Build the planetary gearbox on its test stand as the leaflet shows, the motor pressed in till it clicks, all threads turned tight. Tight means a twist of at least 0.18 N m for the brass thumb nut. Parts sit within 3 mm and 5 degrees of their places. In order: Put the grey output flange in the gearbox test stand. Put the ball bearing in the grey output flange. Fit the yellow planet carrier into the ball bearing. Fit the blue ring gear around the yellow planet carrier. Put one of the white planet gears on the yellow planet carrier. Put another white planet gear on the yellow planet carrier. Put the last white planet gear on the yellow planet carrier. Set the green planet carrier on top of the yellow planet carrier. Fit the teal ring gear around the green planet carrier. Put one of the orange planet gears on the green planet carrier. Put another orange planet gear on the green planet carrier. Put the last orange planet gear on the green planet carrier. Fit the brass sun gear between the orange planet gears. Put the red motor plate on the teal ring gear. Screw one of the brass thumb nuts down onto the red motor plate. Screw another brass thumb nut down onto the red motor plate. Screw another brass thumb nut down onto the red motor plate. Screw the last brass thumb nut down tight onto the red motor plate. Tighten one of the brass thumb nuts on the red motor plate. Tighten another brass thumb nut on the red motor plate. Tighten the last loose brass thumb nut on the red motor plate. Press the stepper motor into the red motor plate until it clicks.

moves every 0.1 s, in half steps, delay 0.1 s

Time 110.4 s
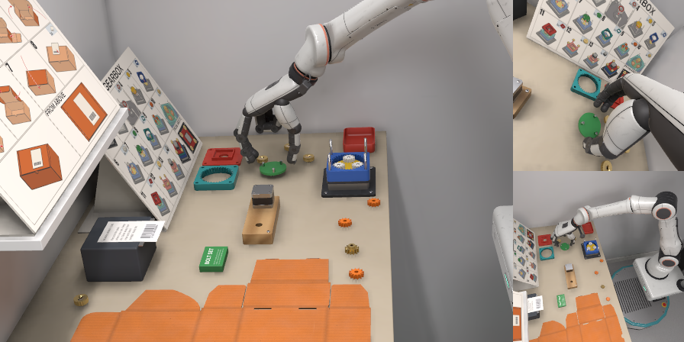C526 R492705688500600500405500532072t521520677i534613678m509613678r486557593l470555585e597591626

R502520499
R502512499
R502504499
hold
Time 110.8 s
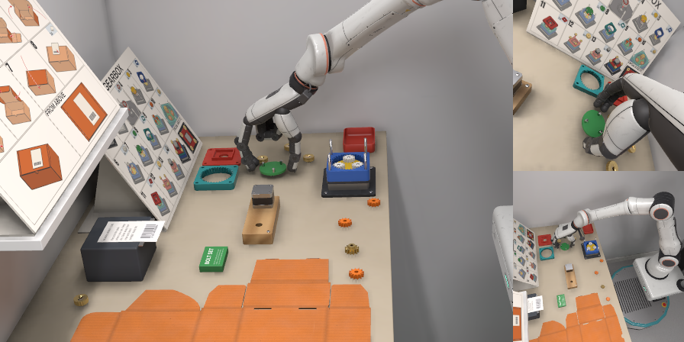C526 R492709688500600500405500532072t521520677i534613678m509613678r486557593l470555585e595592627

hold
Rt500504500i500497500m500497500
Rt500506500i500495500m500495500
Rt500506500i500495500m500495500
Rt500505500i500495500m500495500
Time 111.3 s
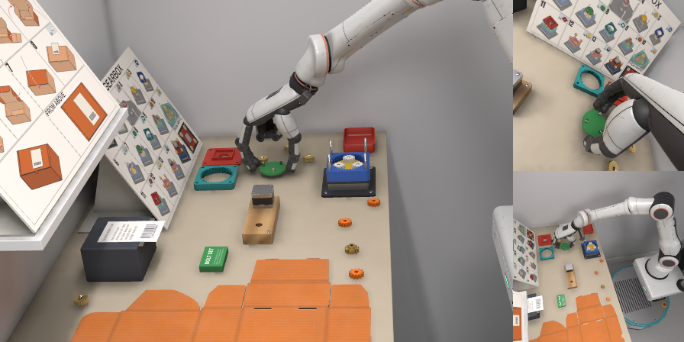C526 R492709688500600500405500532064t521524677i533610678m509609678r486557593l470555585e595592627

Rt500504500i500495500m500495500
Rt500504500i500495500m500495500
Rt500499500i500495500m500499500
Rt500500499i500499500
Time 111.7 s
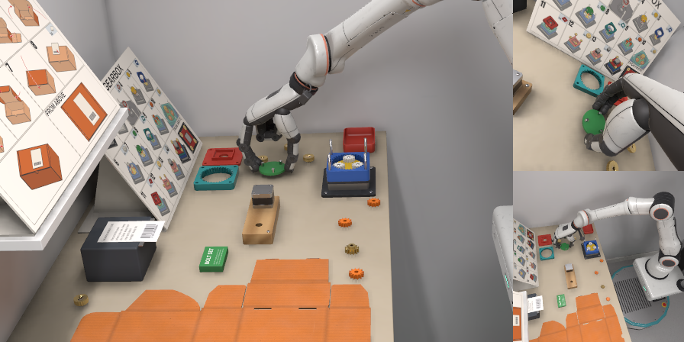C526 R492709688500600500405500532056t521527677i534604678m509604678r486557593l470555585e595592627

Rt500506499i500499499m500498499r500500499l500500499
Rt501513498i500497499m500495498r500500496l501500496
Rt501515498i499494499m500493498l501501496
Rr500500496l502501496
Ri499493499m500493499r500500496l501501496
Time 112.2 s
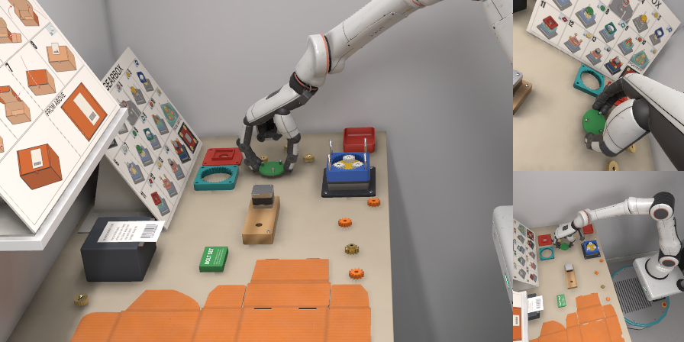C526 R492709688500600500405500532053t521529676i534604678m509604677r486557590l470555582e595592627

Rr500501496
Rr500501496l500500497
Rr500501496l500501497
R502494499
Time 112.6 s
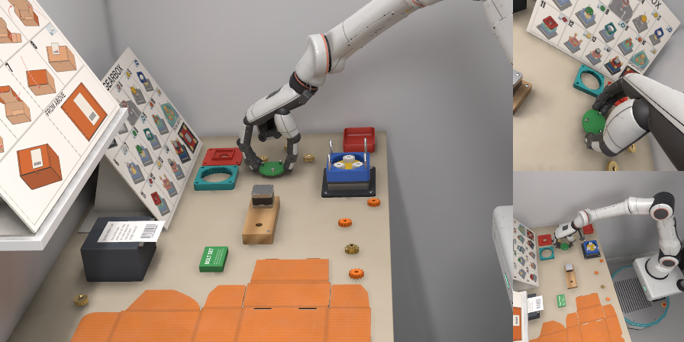C526 R492709688500600500405500532053t521529676i534603678m509603678r486557585l470556578e595592627

R503488498502502499500r500501496l500501497
R506478498502504499500
R511470494500508500500r499502498l500501498
R517462492500512500500
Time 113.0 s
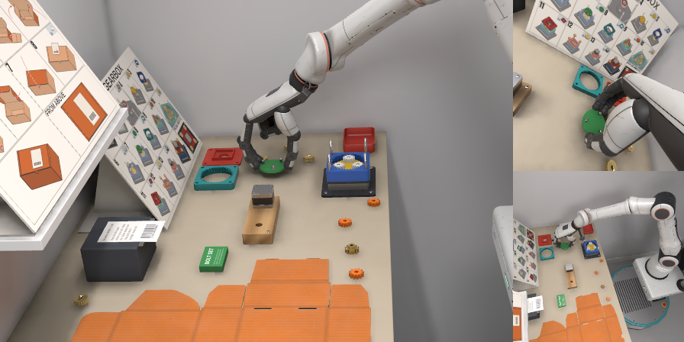C526 R492707688500600500406500533053t521529676i534603678m509603678r486558581l469558574e596591626

R522454489500516500500r499502499l500502499
R528452487500522500500
R532450486500526500500
R532450486502524499500
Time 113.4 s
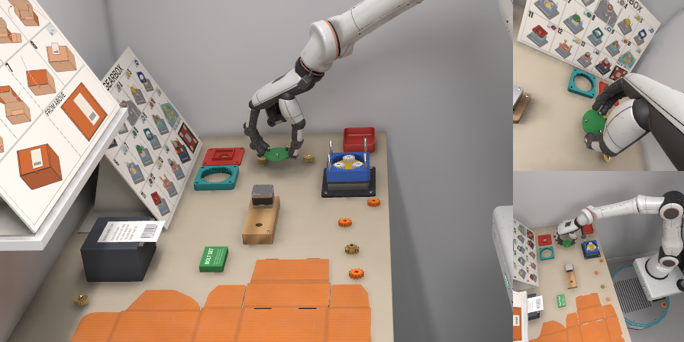C526 R496698686500600500411500545053t521529676i534603678m509603678r485560580l469560573e603587620

R528452487500522497500
R526456488500522497500
R527462489500522497500
R530468487499522498500
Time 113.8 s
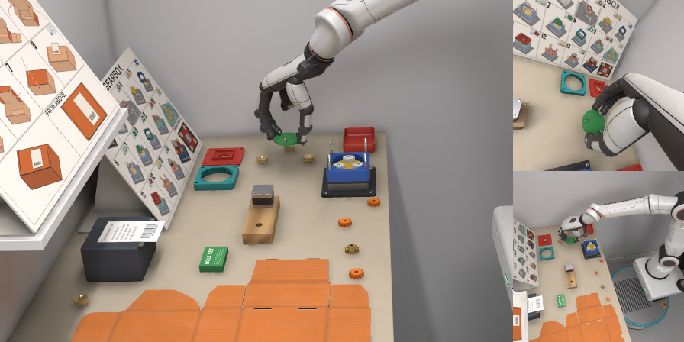C526 R503688683500600500420499560053t521529676i534603678m509603678r485560580l469560573e611583613

R531476484499524498500
R535484483500528497500
R540492483500532497500
R550498477500542497500
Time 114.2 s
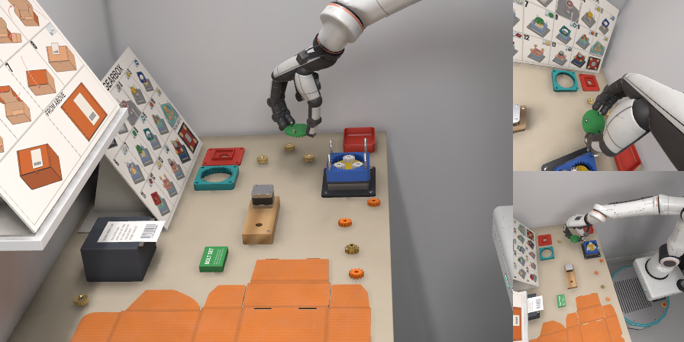C526 R509683680500600500433500574053t521529676i534603678m509603678r485560580l469560573e617581608

R561500471500552497500
R570500467500560497500
R575502466500564497500
R568514471500556497500
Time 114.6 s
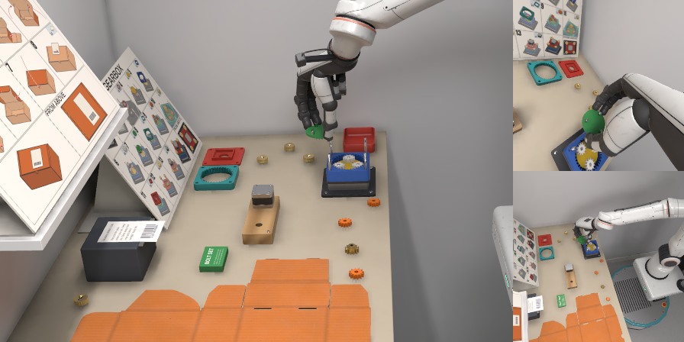C526 R522683674499600500466500594053t521529676i534603678m509603678r485560580l469560573e625580602

R553526477499544496500
R532540486498528497500
R517548492498514497500
R508542497
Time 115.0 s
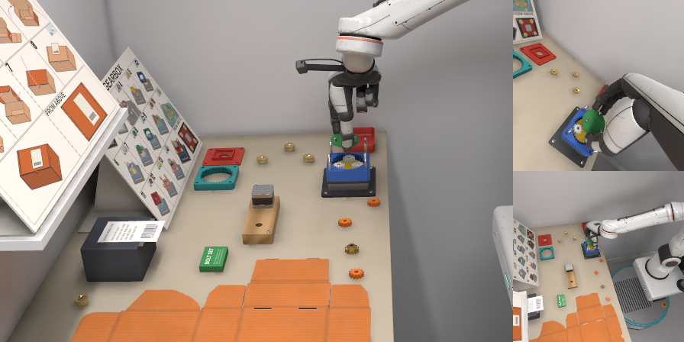C526 R533688669499600501499499600053t521529676i534603678m509603678r485560580l469560573e626579601

R503530498499500496500
R502514499
hold
hold
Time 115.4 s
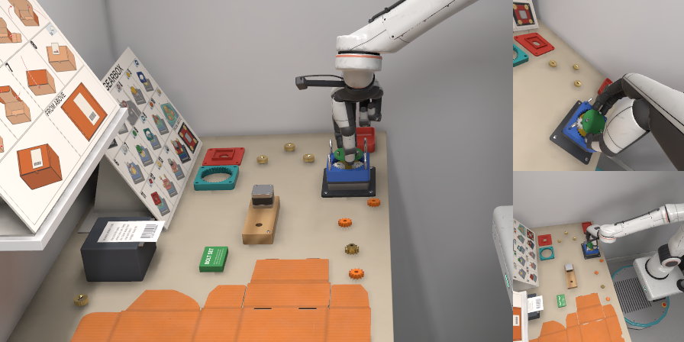C526 R534695669501600500500500600053t521529676i534603678m509603678r485560580l469560573e623580602

hold
hold
hold
R498500501
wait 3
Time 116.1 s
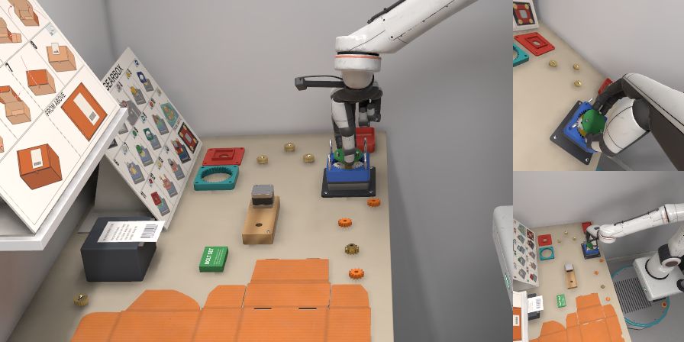C526 R534695669501600500500500600053t521529676i534603678m509603678r485560580l469560573e622580602

hold
R501500502
R501502502
R500504500
R500504500
R500504500
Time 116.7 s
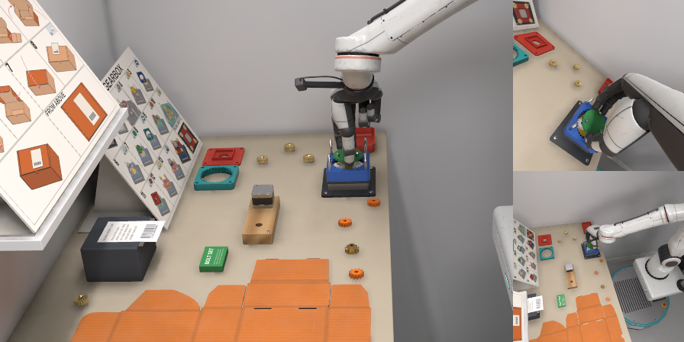C526 R534695669501600500500500600053t521529676i534603678m509603678r485560580l469560573e622580603

R502506499
R502506499
hold
hold
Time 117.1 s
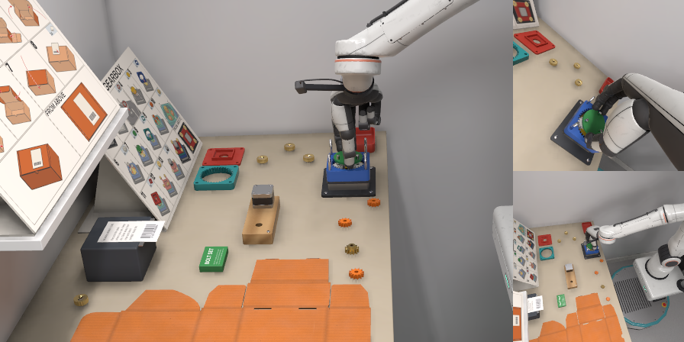C526 R534697669501600500500500600053t521529676i534603678m509603678r485560580l469560573e621580603

hold
Rt500506499i500497500m500497499
Rt499500500i500499500m500499500
Rt500499500i500501500m500501500
Rt500499500i500502500m500502500
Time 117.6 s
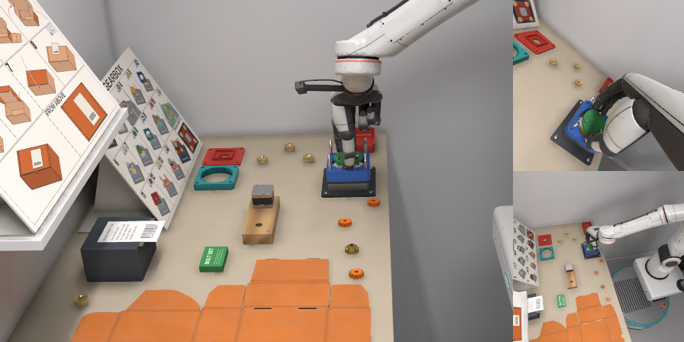C526 R534697669501600500500500600054t521528676i534603678m509603678r485560580l469560573e621580603

Rt500499500i500503500m500503500
Rt500496500i500505500m500505500r500499502l500499502
Rt500494500i500507500m500507500l501497504
Rr500498509l501497508
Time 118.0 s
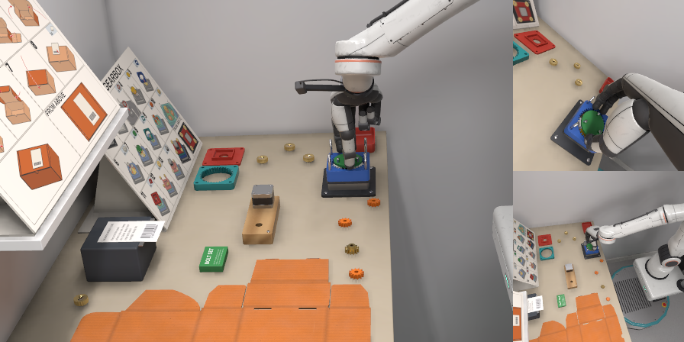C526 R534697669501600500500500600059t521526676i534606678m509607678r485560580l469560573e621580603

Rr500499506l501499505
Rr500499504l500500505
Rr500500503
Rl500500502
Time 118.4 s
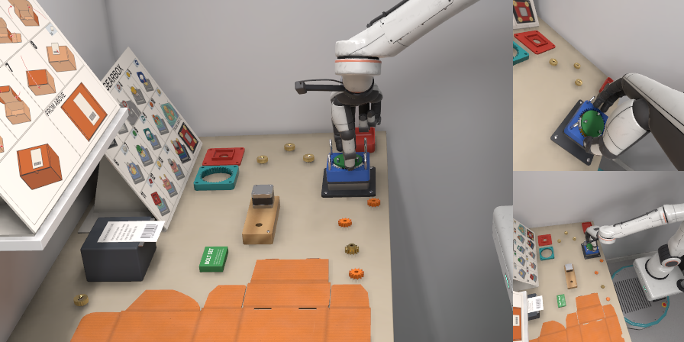C526 R534697669501600500500500600069t521521676i534612678m509612678r486558588l469557580e621580603

Rr500500503l501500502
Rr500500503
Rr500500503l501499501
R500492500l501499501
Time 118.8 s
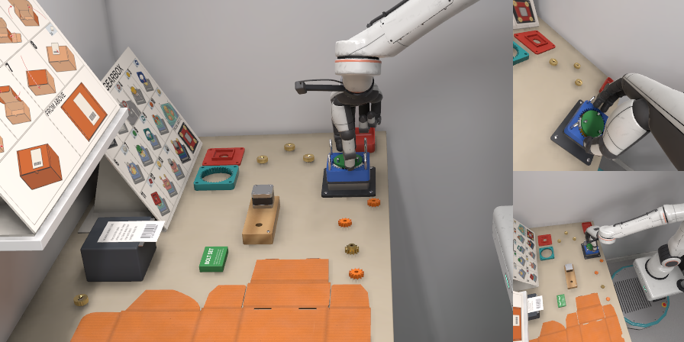C526 R534697669501600500500500600070t521521676i534612678m509612678r486558591l469557583e621580603

R500480500r500499502
R498464501l500499501
R494452502
R481448504500502500500t500494500i500506500m500505500
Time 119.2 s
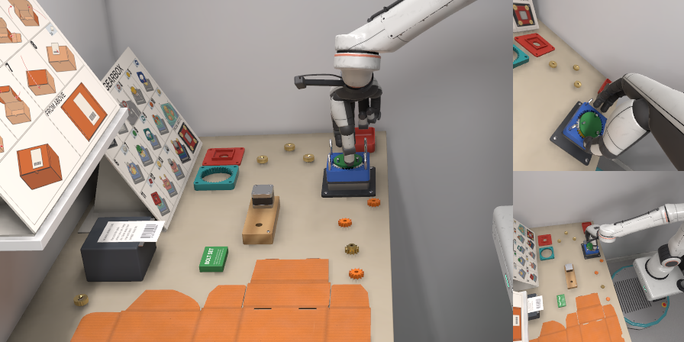C526 R534693669501600500500500600070t521521676i534612678m509612678r486557594l470556584e623580602

R460454507t500489500i500511500m500511500
R438468512499502498500t500486500i500514500m500514500l501500500
R415484517499504498500
R396496521500504500500
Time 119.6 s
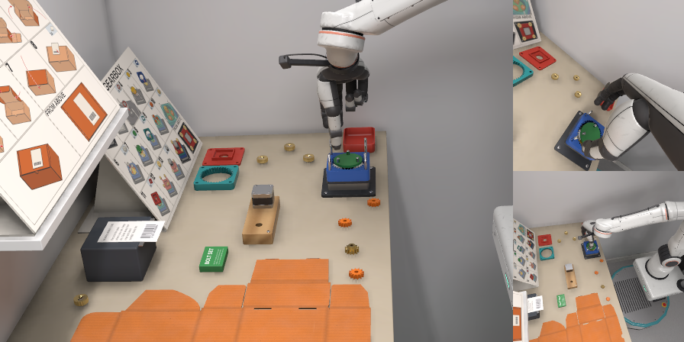C526 R525683671501600500502500600090t521511676i534622678m509622678r486557594l469555585e619580603

R380500523501504502500
R377504523501504502500
R377510523501504502500
R380520523501504504500
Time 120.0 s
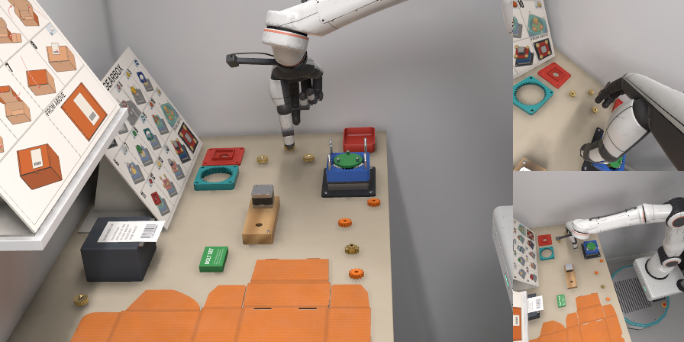C526 R500683675502600500505500600099t521506676i534627678m509627678r486557594l470555585e596587611

R384526523501504504500
R391532522501504504500
R405536520
R422538516502502503500
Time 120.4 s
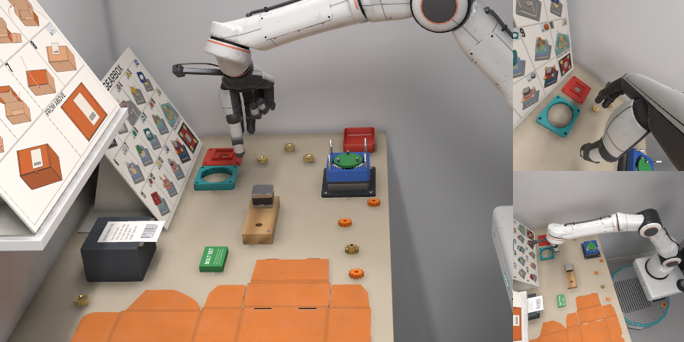C526 R474689680502600499509501600099t521506676i534627678m509627678r486557594l470555585e573604617

R444536512
R463530508
R482520506501500504500
R494512502
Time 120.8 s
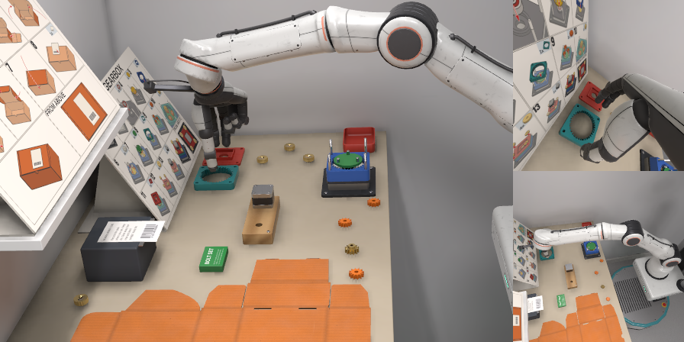C526 R461697682502600500511500599099t521506676i534627678m509627678r486557594l470555585e560619620

hold
hold
hold
hold
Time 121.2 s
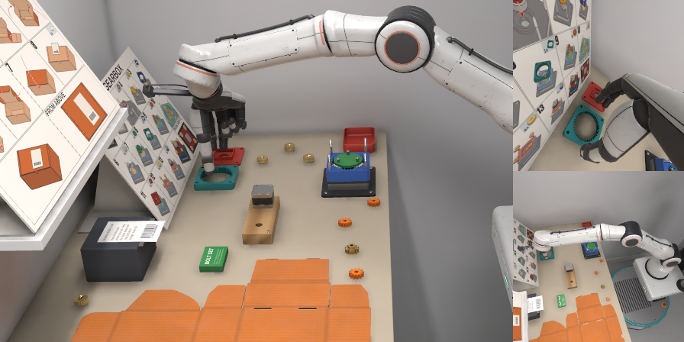C526 R460699683501600500511500599099t521506676i534627678m509627678r486557594l470555585e560620620

R500506500
R503516500
R503528500
R503534500501500502500
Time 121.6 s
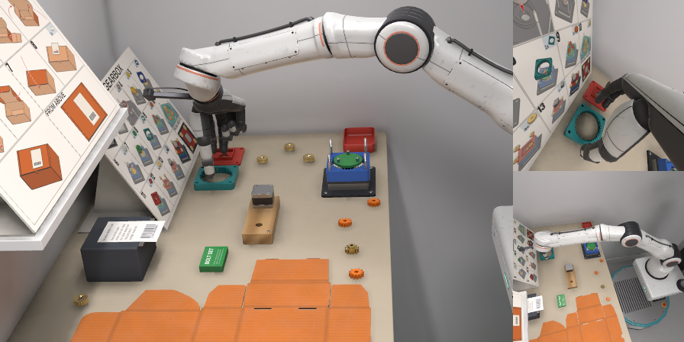C526 R460702683501600500511500599099t521506676i534627678m509627678r486557594l470555585e560620621

R502536499
R502530499
R502520499
R502512499
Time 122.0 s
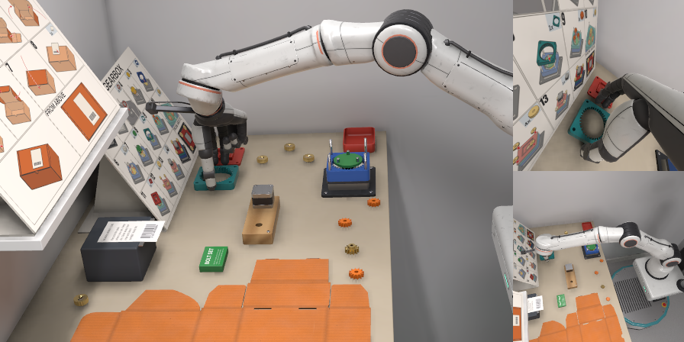C526 R460709683500600500511500599099t521506676i534627678m509627678r486557594l470555585e559621621

R502504499
hold
hold
Rt500505500i500497500m500497500
Rt500507500i500495500m500495500
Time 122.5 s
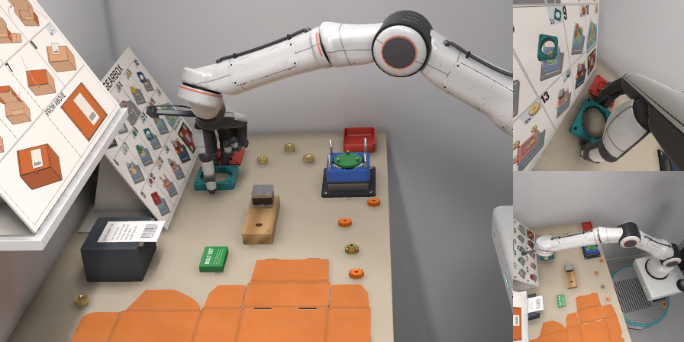C526 R460710683500600500511500599099t521506676i534627678m509627678r486557594l470555585e559622621

Ri500495500m500495500
Rt500505500i500495500m500495500
Rt500501500i500499500m500499500
Rt501506500i500497500m500498499r500501498l500500499
Rt501513500i499495500m500495499r500500496l501500496
Rt501516499i499493500m500493499r500500496
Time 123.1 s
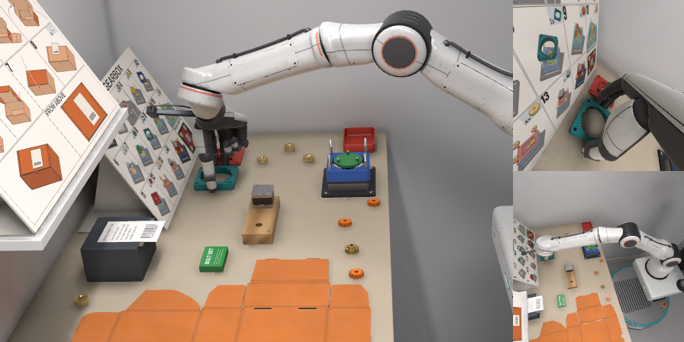C526 R460710683500600500511500599089t521511676i534622678m509622678r486557594l470555584e559622621

Rr500500496l501501496
Rt500516499i499491500m500491499r500500496l501501496
Rr500500496
Rr500501496l500501497
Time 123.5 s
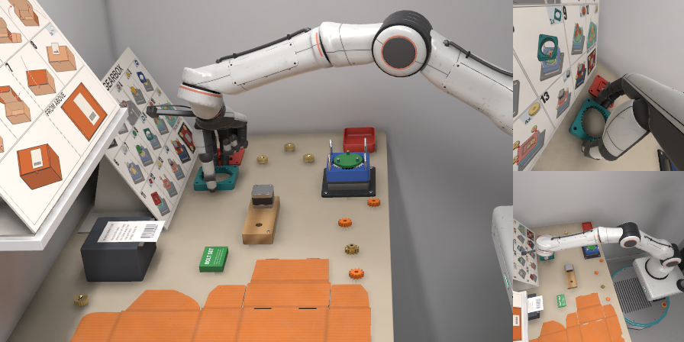C526 R460710683500600500511500599087t521514676i534622678m509622678r486557588l470556579e559622621

Ri500491500r500501496l500501497
hold
Rr500501496l500501497
hold
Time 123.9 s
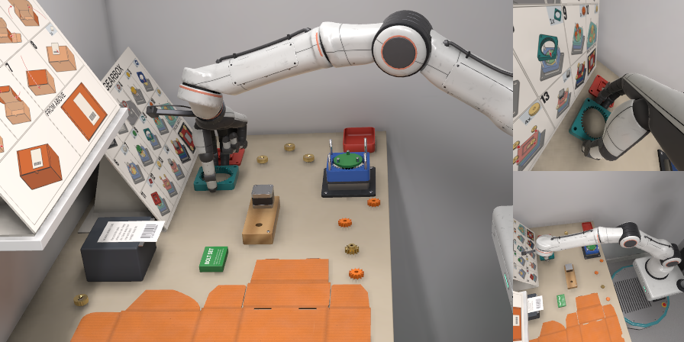C526 R460710683500600500511500599087t521513676i534622678m509622678r486557584l470557575e559622621

hold
Rr499502498l500501499
hold
hold
R504488499r500502499
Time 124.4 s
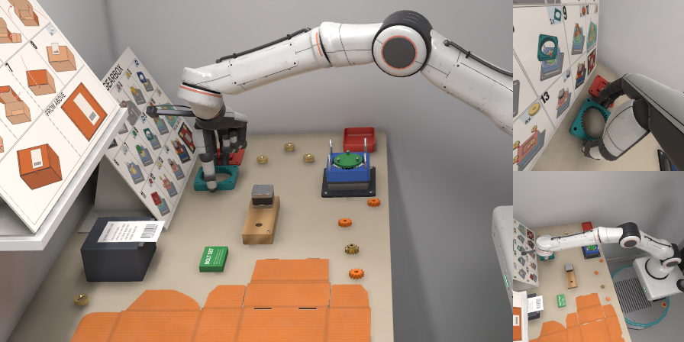C526 R460710683500600500511500599087t521513676i534622678m509622678r486560580l469559573e559622621

R506478498
R519464496
R540456493
R566442488
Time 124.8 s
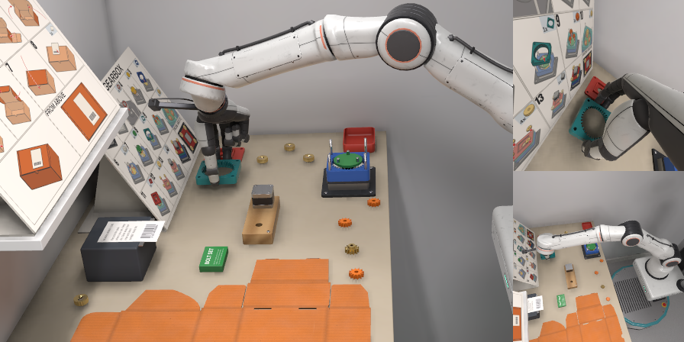C526 R463705682500600500510500599087t521513676i534622678m509622678r486561579l469559573e561619620

R587436482
R604438479
R616444477499502498500
R623448477
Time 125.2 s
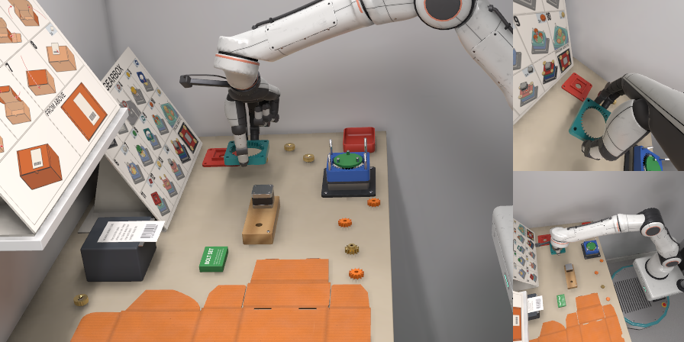C526 R482693678499600501510500599087t521513676i534622678m509622678r486561579l469559573e577600616

R629450478
R635460476
R635472473
R626486475
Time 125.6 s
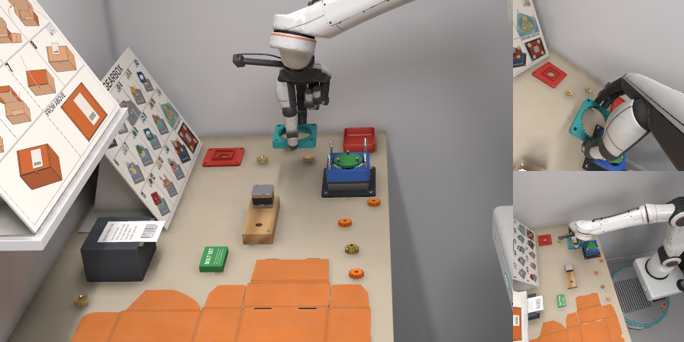C526 R510683673498600501511500599087t521513676i534621678m509622678r486561579l469559573e602585609

R610494479
R584504484
R557512489
R532518496
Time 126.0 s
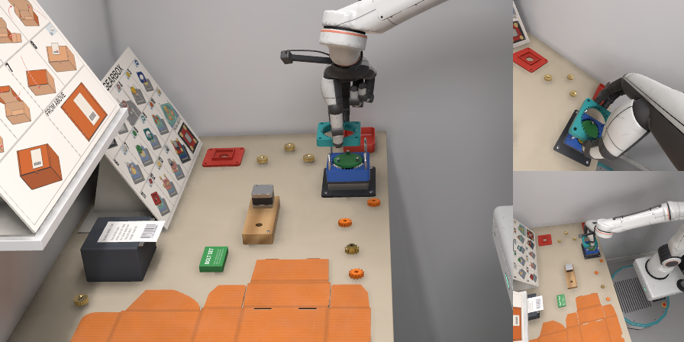C526 R531683669498600500511500599087t521513676i534621678m509622678r486561579l469559573e622580602

R513518500
R503514500
hold
Rt502516500
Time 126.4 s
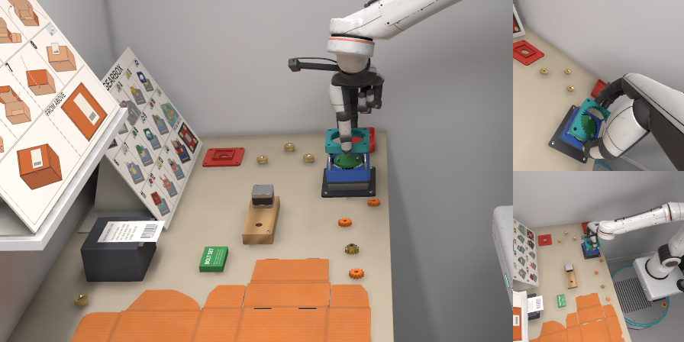C526 R534686669499600500511500599087t521513676i534621678m509622678r486561579l469559573e624580602

hold
hold
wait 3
R501500502
hold
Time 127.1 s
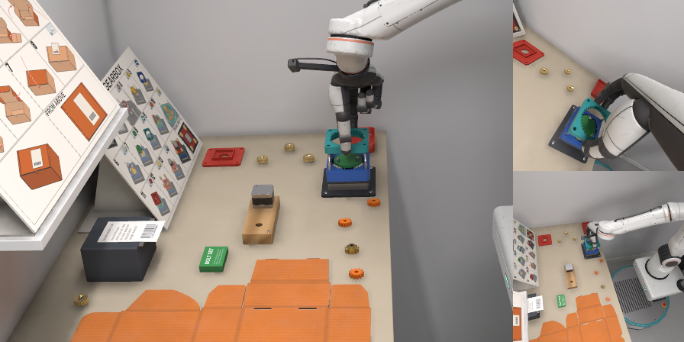C526 R534686669500600500511500599087t522513677i534621678m509621678r486561579l469559573e624580602

hold
hold
R502500499
R500502500
R500502500
